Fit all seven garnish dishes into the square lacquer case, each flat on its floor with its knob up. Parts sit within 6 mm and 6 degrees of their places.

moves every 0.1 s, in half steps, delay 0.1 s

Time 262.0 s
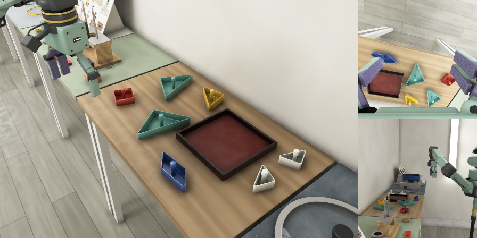C539 R444589395500600500425500566120e375563441

hold
B502498500
B507493500
B514485500
B521477500
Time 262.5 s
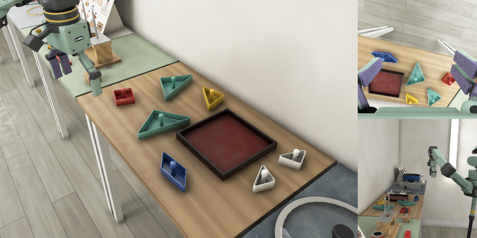C539 R447588395500600500425500566120e378563441

B528470500
B533466500
B537462500
B538460499
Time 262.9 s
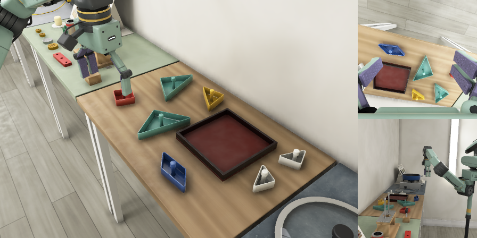C539 R466589396500600500425500566120e397564442

B539458499
B539458500
B537461500
B533465500
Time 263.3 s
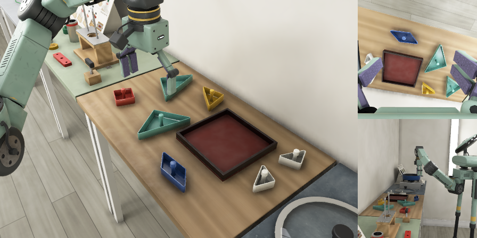C539 R487589396500600500425500566120e415563442

B529470500
B522476500
B516483500
B509490500
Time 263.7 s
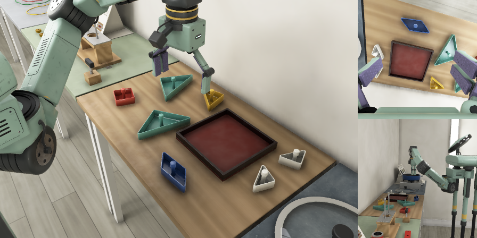C539 R505589397500600500425500566120e436563443

hold
hold
hold
hold
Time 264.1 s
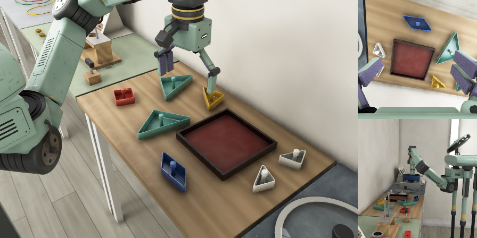C539 R505588397500600500425500566120e437563443

hold
R498500513500500500460
R496500532500500500460
R494500564500500500460
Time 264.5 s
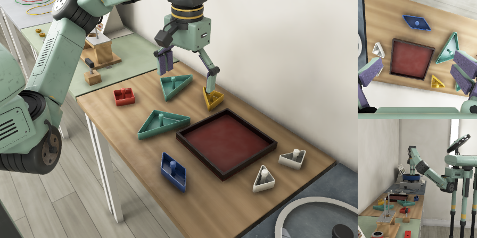C539 R505588400500600500425500566116e435564444

R492500590500500500460
R489500610500500500460
R487502623500500500460e455520519
R487514626502500501460e452516514
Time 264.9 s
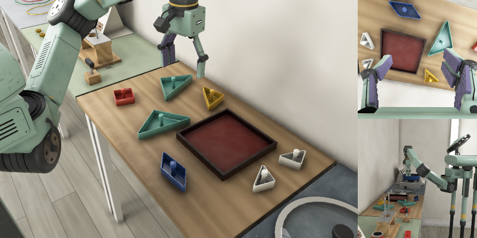C539 R504588418500600499425501566087e431569448

R486528628502500501460e453516512
R487550626502500501460e448512508
R488568629501500498468e453522512
R486578625
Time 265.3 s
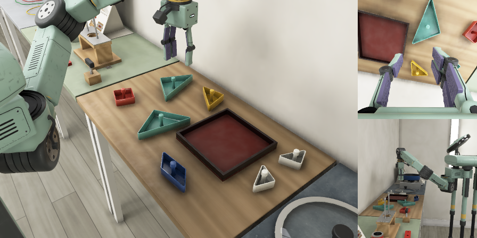C539 R501598447500600499425500566046e419574451

R488586629e471538515
R487586626e477524510
R487586626e489530512
R487588626
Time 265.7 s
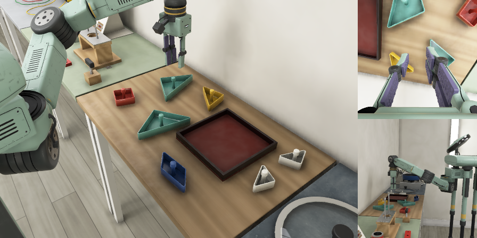C539 R498615474500600499425501566032e414581454

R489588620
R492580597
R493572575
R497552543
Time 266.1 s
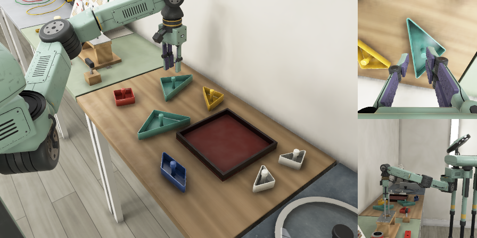C539 R496632495500600499425501566032e416591457

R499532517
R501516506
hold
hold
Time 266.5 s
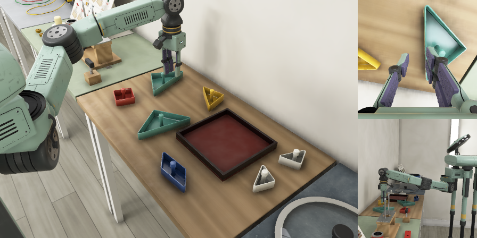C539 R496637497500600500425501566032e416593458

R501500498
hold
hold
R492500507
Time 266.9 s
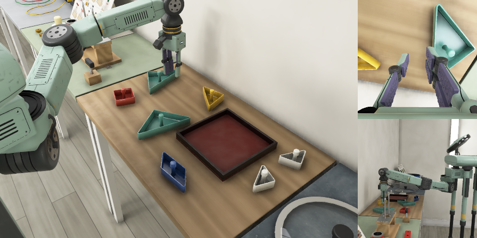C539 R496637497500600500425500566032e416593458

R483500515
R464500531
R449500544
R449500544
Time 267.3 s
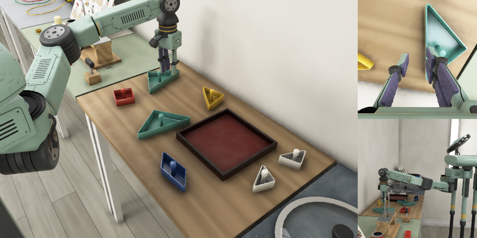C539 R489637503500600500425500566032e413593458

R464500531
R479500517
hold
hold
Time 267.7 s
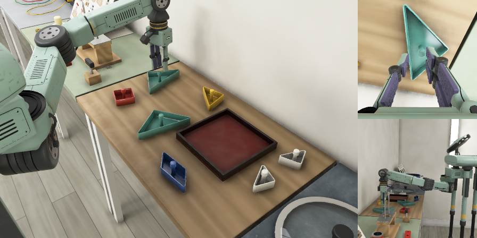C539 R484637508501600500425501566032e411593458

hold
R496502502
R490506503
R490512503
R493518502
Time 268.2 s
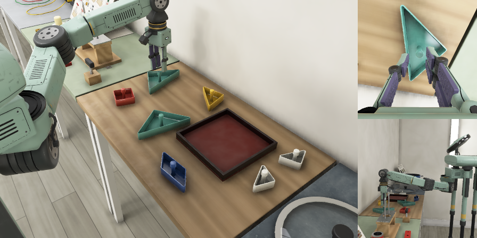C539 R483638508500600500425500566032e409594458

R497526500
R498528499500500500495
R500524500
R499514502500500500468
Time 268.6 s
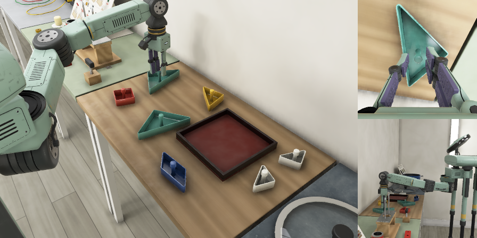C539 R482643508500600500425500566027e408596458

R500508500
hold
hold
R500488500
